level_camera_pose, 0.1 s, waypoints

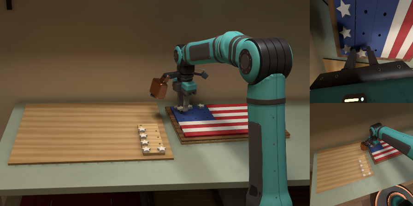R 149 763 1592, 1 100 1, 48 0 -87, 31. Camera 823, 2 43 90, 100 -5 0
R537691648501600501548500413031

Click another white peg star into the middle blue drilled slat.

R537694648501600500548500413021
